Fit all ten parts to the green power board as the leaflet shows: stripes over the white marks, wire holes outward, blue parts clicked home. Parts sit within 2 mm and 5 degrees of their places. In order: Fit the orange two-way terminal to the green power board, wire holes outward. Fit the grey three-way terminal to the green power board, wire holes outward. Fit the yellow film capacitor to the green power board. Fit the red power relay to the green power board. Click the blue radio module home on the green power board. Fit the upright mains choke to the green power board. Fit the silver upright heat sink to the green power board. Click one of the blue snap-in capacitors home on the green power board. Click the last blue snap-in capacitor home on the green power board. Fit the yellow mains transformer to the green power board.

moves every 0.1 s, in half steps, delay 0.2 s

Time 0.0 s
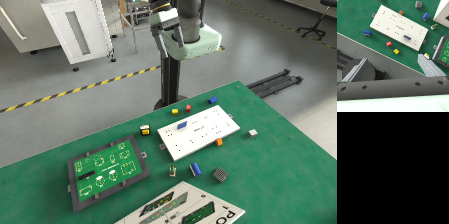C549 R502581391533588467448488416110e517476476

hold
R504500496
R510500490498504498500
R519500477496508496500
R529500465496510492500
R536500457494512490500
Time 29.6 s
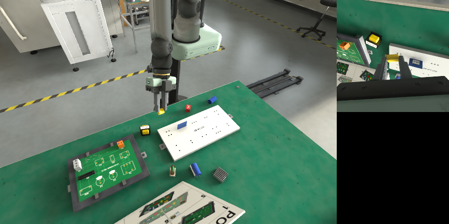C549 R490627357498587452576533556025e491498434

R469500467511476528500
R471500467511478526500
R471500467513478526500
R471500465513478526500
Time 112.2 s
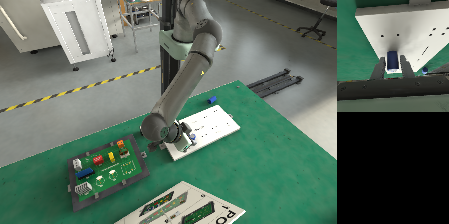C549 R522641335556577531452500588032e530566391

R500456500494498504500e514456505
R500456500490494508500e518444509
R500464500484492513500
R500474498479488517500
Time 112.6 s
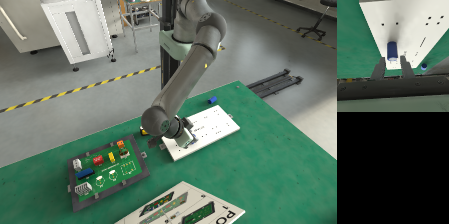C549 R522633335555578529451501587032e532560392

R498486498475486521500
R498494500473486523500
R500500500473486523500
R500500498473486521500
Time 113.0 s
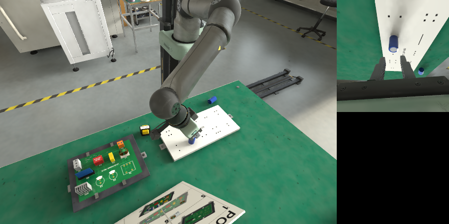C549 R522627334540590519442509581032e546547397

R498500496473486521500
R498500498473486523500
R500500498475486523500
R500500498475486523500
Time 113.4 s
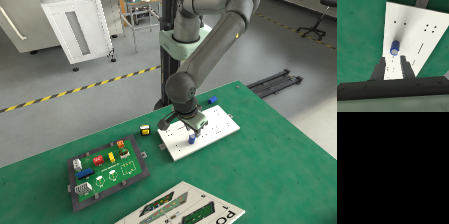C549 R521627334526597505434514573032e556543402

R498502498473486521500e555490536
R500500498473486521500
R500498498473486523500
R500498498473486523503
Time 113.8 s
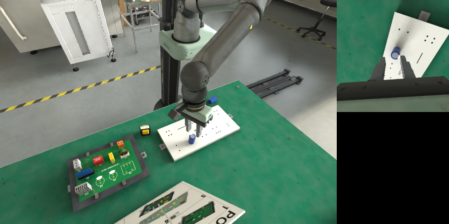C549 R521628334508598484422516561032e571539411

R498500498473486521500
R498500498473486521500e539500532
R500500498473486521500
R502500498473486521500
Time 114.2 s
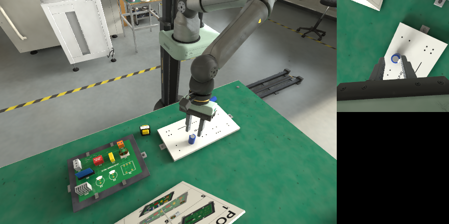C549 R521627333496594467415514551035e577538416

R500500498473488521500
R500504498475488521500e541536524
R500512498475488521500
R500516498477488519500
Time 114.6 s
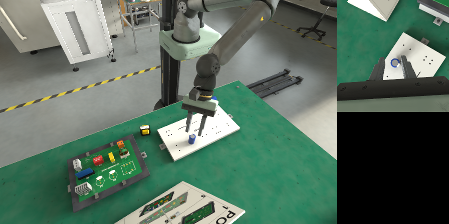C549 R521627333485584448408509539035e585538423

R500514500484492513500
R500510498490496506500
hold
hold
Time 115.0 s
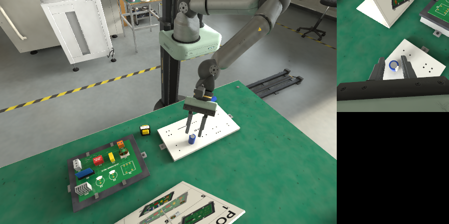C549 R521630332479572433405501531035e595554428

hold
hold
R500502500
R500516500500502502500
R500530500500504502500
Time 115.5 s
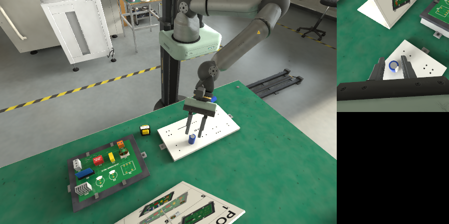C549 R521631332479571432405501530035e595554428

R500540500500504500500
R498540500500504500500
R498532500
R502520498500502500500
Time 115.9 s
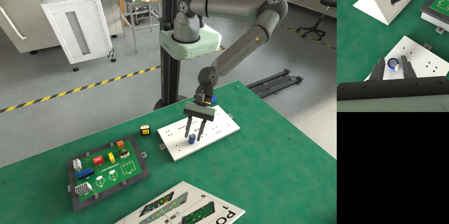C549 R520637332477571433406500533035e596559427

R500510500
hold
hold
R500498500500500500465
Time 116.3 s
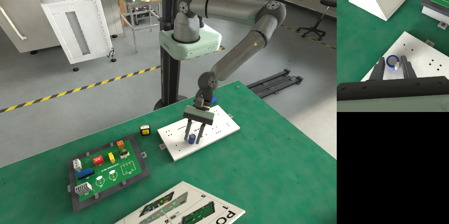C549 R521641332476571433406500534035e596562427

hold
R500500500
hold
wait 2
R500494500
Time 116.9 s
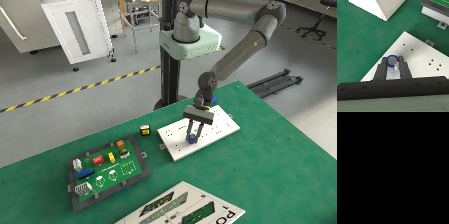C549 R521641332476571433406500534023e596562427

R500486500
R500476500
R498466498
R488458492
R471458485
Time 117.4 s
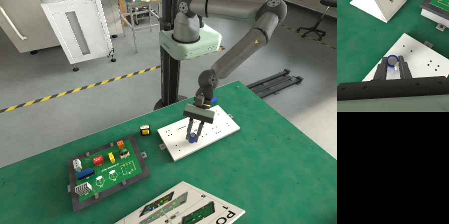C549 R520638332476571433406500534023e596560427

R447466472
R424478459500498500500e450502446
R410490451
R406498450500498500500
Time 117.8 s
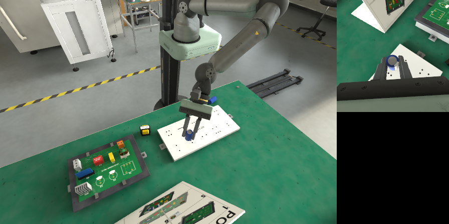C549 R514630329476571433406500534023e590552423

R404498450498498500500
R404500450498498500500e422526441
R404500450500498500500
R406500448500498500500
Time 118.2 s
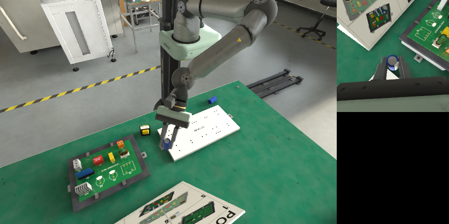C549 R491628317477571433405500532023e570557405

R406500450498498500500
R406502450498498500500
R410508451500498500500e405532468
R418516455500498500500
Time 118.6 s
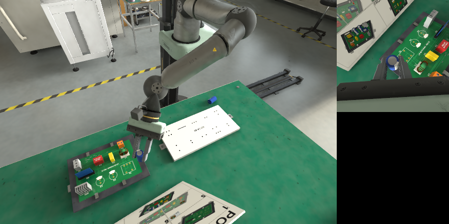C549 R470629305478571433405500531023e549560396

R441518466
R463512479498498500500
R484504491
hold
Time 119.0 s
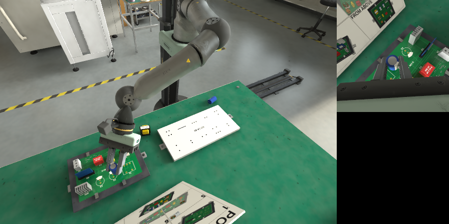C549 R455632298479571433405500530023e535566392

hold
hold
hold
R500502500
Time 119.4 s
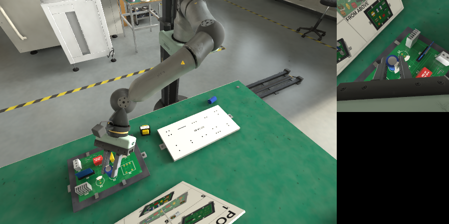C549 R452632296479570432404500529023e532567392

R502506500
R502508498500502502500
R502508498
R502508500
R500508500
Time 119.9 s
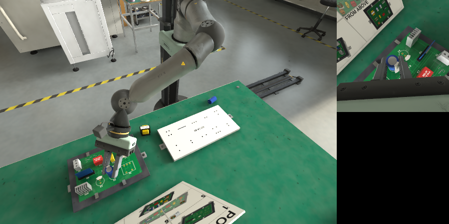C549 R453633296479570432405500530023e532567392

R500508500
R500510500
R500512500
R500514500
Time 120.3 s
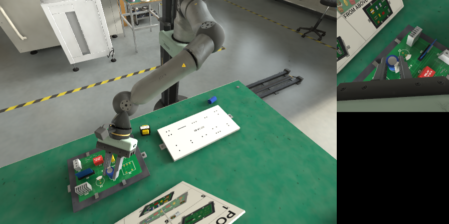C549 R453635296478570432405499530023e533568392

R500516500
R500518500
R500520500
R500520500
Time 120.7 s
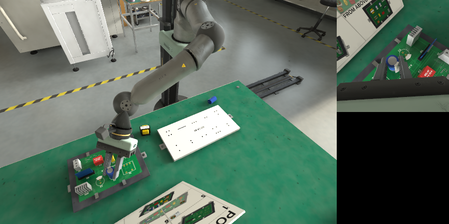C549 R453635296478570432405499530023e533569392

R500522500
R500520500
R500524500
hold
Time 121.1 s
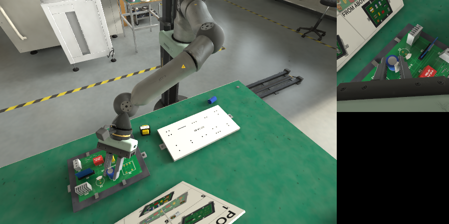C549 R453636296478570432405499530023e532569392

hold
R500514500
R500504500
R500500500
R500498500
hold
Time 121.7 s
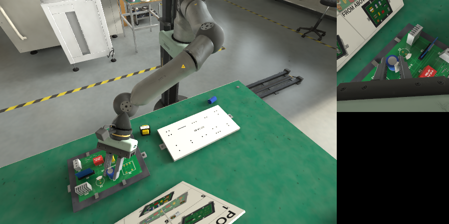C549 R453636296478570432405499530023e532569392

hold
hold
R500498500500500500510
R500498500500500500508
hold
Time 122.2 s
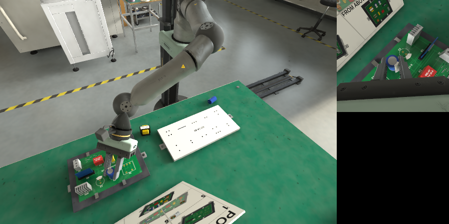C549 R453636296478570432405499530023e532569392

hold
hold
R500496500
R500490500
R500480500
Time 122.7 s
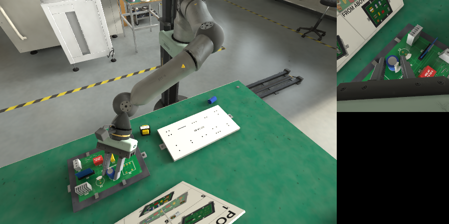C549 R453636296478570432405499530031e532569392

R500470500
R500462500
R502458502
R508466510500502500500
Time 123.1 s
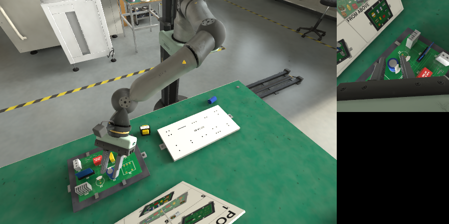C549 R453629296478570432405499530031e533565392

R521478521500504502500e542488508
R540488538498506502500
R556496554498510500500
R567498565498512500500
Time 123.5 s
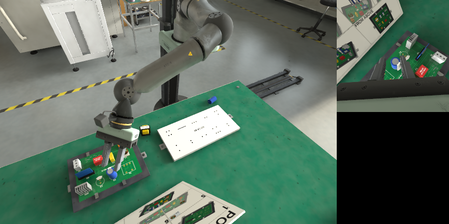C549 R458624301476570432405499533031e542561394

R571500569500512500500
R571502571500512502500e598488544
R571502571500512502500e594492548
R571502569500512500500e586488553
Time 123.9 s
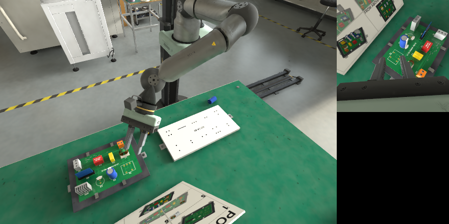C549 R471623314471569434408499540031e558556399

R571500569498512500500
R571502571498512502500
R573502571500512502500
R571502571500512500500
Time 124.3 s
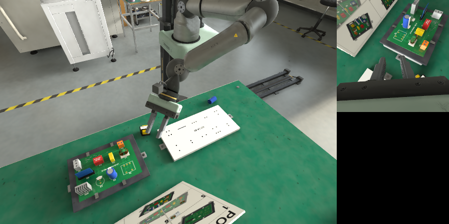C549 R487623329464568435412499548031e578554411

R571500571500512500503e563476578
R571500569500512500500e559476582
R573502569498512500500e551468586
R571502571498512502500e539458587
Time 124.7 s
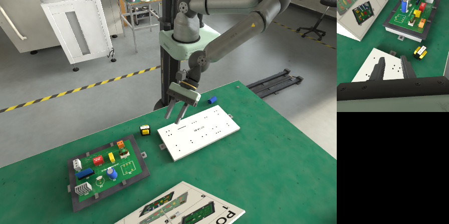C549 R503623345459567439417499555034e593550427

R571500571500512502500e529450587
R571500569500512500500e519442583
R573502569500512500500e505434578
R571502569500514500500
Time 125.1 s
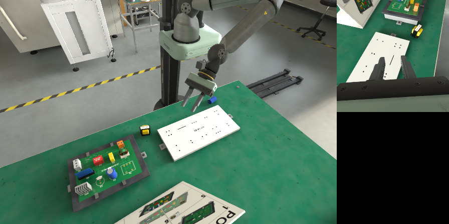C549 R519623361453566442422499562034e603542446

R571504569498514502500
R571514569498512502500
R573526569500512500500
R569538567500512500500
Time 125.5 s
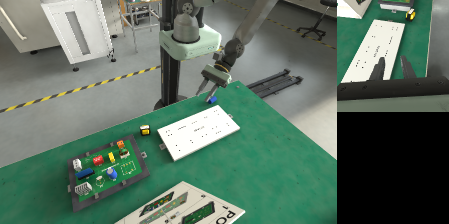C549 R534624376447565445428500570034e603527463

R562544562500510500500
R546544544500508500500
R527538527
R512528512500502500500
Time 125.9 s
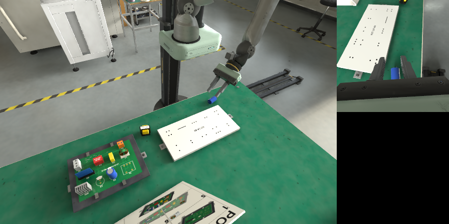C549 R549632390443564449434500575034e603523472

R504516504
hold
R500502500
hold
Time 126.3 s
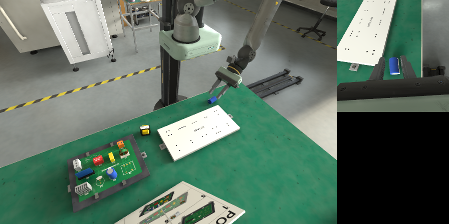C549 R551637392442564450435500576034e606528473

hold
R500508500
R498516500
R498528500
R498538500
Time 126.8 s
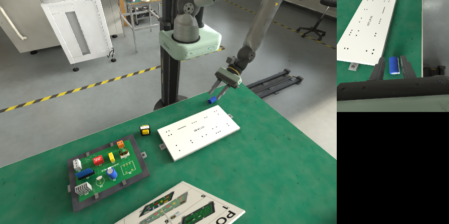C549 R551639392442564450435500576034e606528472

R498532500
R500518500500498500500
R500508500
hold
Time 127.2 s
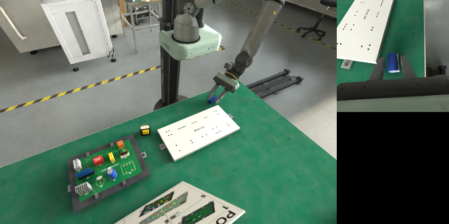C549 R551646392442564450435500576034e610537472

hold
R500500500500500500466
hold
hold
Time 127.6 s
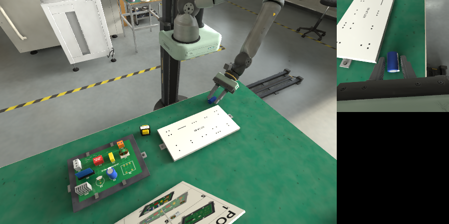C549 R551646392442564450434500575032e610537472

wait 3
R500494500
R500488500
R500478500
R500468498500500498500
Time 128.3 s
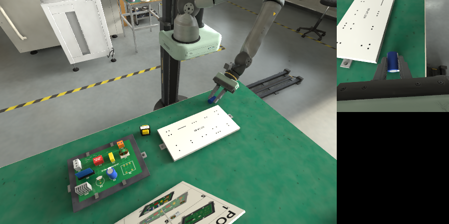C549 R551645392442564450434500575023e610537472

R498462494502502496500
R494460488506502492500
R487468474511502484500
R481478463517504477500
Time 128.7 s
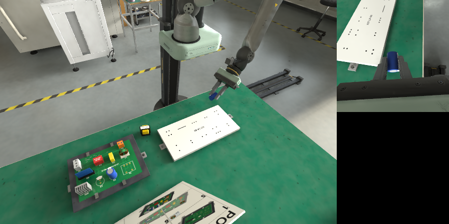C549 R551638391444566451435501576023e606529472

R478492457519504473500
R478498455521504471500
R478500455521504471500e376440397
R476500453519504469500e372454409
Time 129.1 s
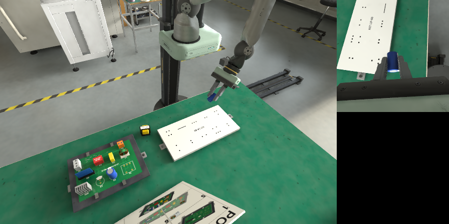C549 R546634384455581461437502578023e590512455

R478502457519504471500e369466419
R478500459519504471500e367478429
R478500457519504471500e367490437
R478500455521504471500e368502441
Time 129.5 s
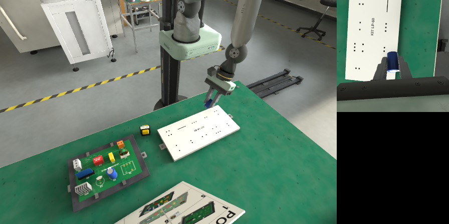C549 R541635374473593476441504580023e562502435

R478502455521504469500e370512445
R478502455521504469500
R478502455521504469500
R478502455521504469500
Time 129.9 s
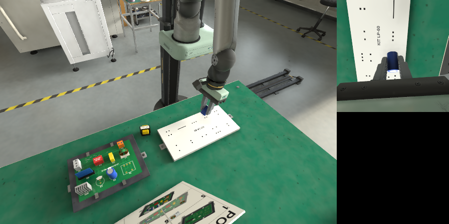C549 R536634364494599490444505583023e534502422

R478500455521504469500
R478502455521504469500
R478502455521504469500
R478500455521504469500
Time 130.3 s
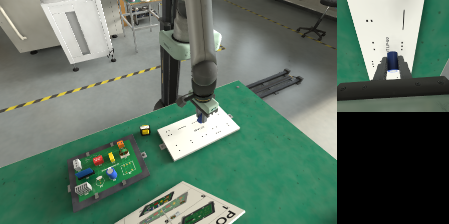C549 R532634354517598506447504585023e511510414

R478500455521504469500
R478502455521504469500
R478508455519506471500
R480516457519506473500
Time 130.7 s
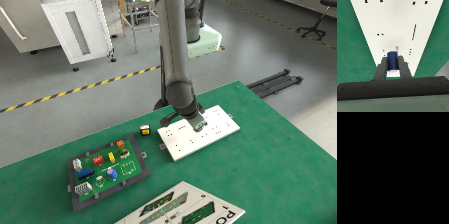C549 R526634343539590520451502587023e497526406

R485518469515504479500
R489516480509502486500
R496508490
hold
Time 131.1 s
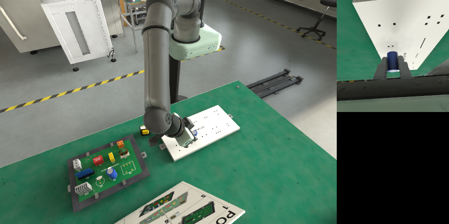C549 R522637335555578529454500589023e491548399

R500500500500500500500
hold
hold
R502504500
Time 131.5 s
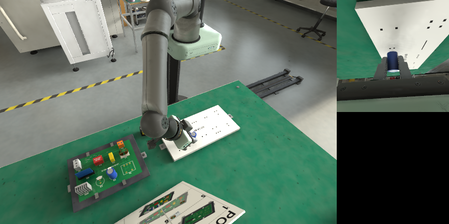C549 R522638335557577530454500589023e491552398

R502508500
R500510500
R500508500
R500508500
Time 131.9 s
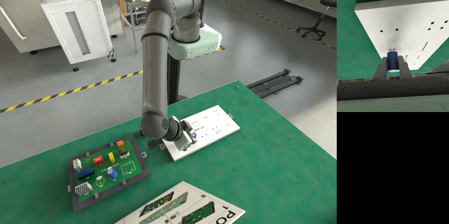C549 R522639335557577530454500589023e491553398

R500506500
R500506500
R500508500
R500508500
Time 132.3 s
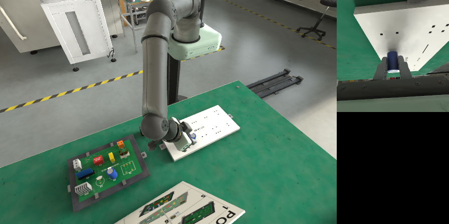C549 R522640335557577530454500589023e491554398

R500506500
hold
hold
R500500500
